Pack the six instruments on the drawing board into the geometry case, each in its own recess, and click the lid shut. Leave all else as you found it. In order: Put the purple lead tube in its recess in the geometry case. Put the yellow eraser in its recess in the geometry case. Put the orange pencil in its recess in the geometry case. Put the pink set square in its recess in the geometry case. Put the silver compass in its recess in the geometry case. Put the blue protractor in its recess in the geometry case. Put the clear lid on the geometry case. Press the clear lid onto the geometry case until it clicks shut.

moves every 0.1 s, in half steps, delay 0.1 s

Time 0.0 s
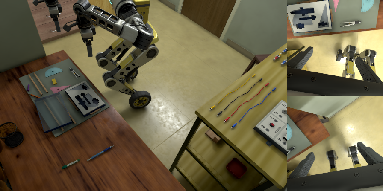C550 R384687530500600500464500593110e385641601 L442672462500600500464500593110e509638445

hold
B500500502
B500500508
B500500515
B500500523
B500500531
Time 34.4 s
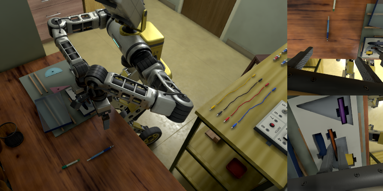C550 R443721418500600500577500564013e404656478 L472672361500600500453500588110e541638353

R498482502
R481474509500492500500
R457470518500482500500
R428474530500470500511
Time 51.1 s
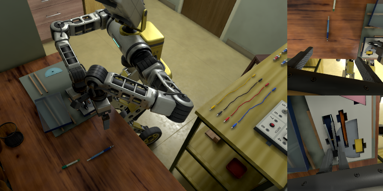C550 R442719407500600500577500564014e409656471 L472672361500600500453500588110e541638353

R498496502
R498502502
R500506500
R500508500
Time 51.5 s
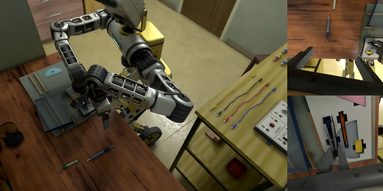C550 R441719408500600500577500564014e409656471 L472672361500600500453500588110e541638353

R500506500
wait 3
R500500498
R502500498
hold
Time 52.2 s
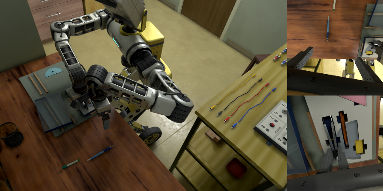C550 R441720408500600501577500564014e409656471 L472672361500600500453500588110e541638353

hold
R500502500
hold
hold
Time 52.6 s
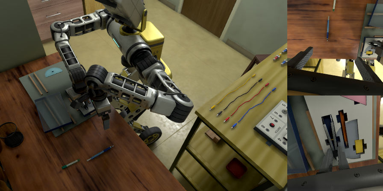C550 R442720407500600500577500564014e409656471 L472672361500600500453500588110e541638353

hold
R500500500500500500510
R500500500500500500506
hold
hold
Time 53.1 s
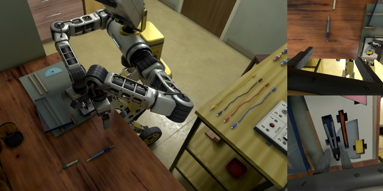C550 R442720407500600500577500564020e409656471 L472672361500600500453500588110e541638353

R498494502
R498484502
R487476513
R470474532
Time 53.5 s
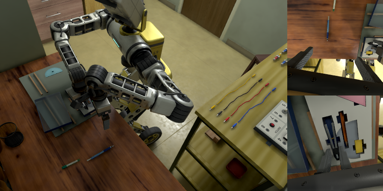C550 R441719408500600500577500564020e409655471 L472672361500600500453500588110e541638353

R449478553500502500504
R430490572
R419498586500502500500e451486597
R415500593500504500500e456492606
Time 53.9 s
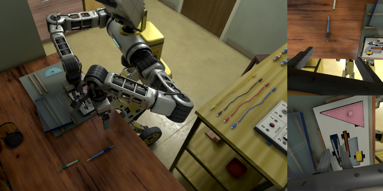C550 R431714418500600500577500563024e401653483 L472672361500600500453500588110e541638353

R413500593e464496612
R411502593
R411500593502502500500
R413500595502504500500
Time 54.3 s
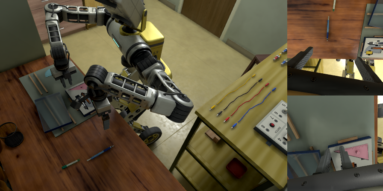C550 R410715441500600499579500562024e392652513 L472672361500600500453500588110e541638353

R415500593
R415500589500502500500
R423504580500502500500
R438510567
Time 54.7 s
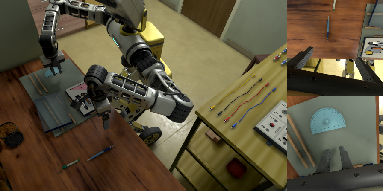C550 R394715458500600499580500560024e393653530 L472672361500600500453500588110e541638353

R457516546502502502500
R477520525
R489516509
R498508504
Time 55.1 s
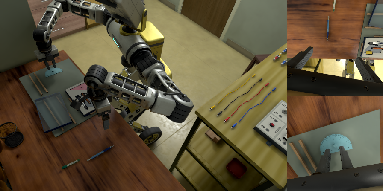C550 R384718469500600500580500559024e395655540 L472672361500600500453500588110e541638353

R500502500
hold
hold
hold
R500504500
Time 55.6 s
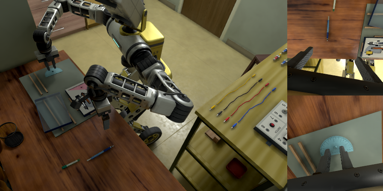C550 R384719469500600500581500559024e395655540 L472672361500600500453500588110e541638353

R500510498
R500518498e498502494
R500522498e498500494
R500520500
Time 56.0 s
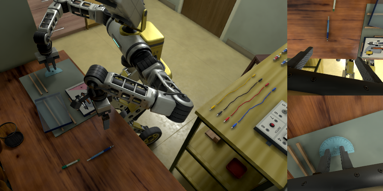C550 R384721469500600500580500559024e395656539 L472672361500600500453500588110e541638353

R500514500
hold
R500502500
R500500500500500498482
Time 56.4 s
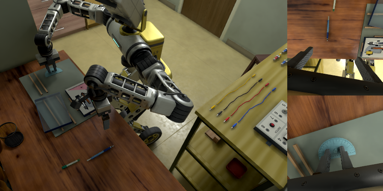C550 R384724469500600500580500559024e394656539 L472672361500600500453500588110e541638353

hold
R500502500
hold
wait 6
R500492500
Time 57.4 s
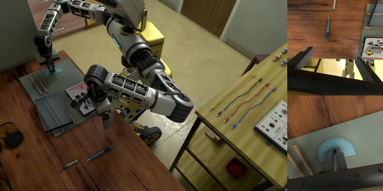C550 R384724469500600500581500559008e394656539 L472672361500600500453500588110e541638353

R502480500
R506458494500496500500
R517448487500488500500
R542458464500468500500
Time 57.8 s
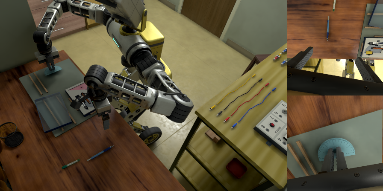C550 R386716468500600500578500562008e394653539 L472672361500600500453500588110e541638353

R567480442500450500500
R582494428500438500500
R588498427500434500500
R588500425500434500500e495492412
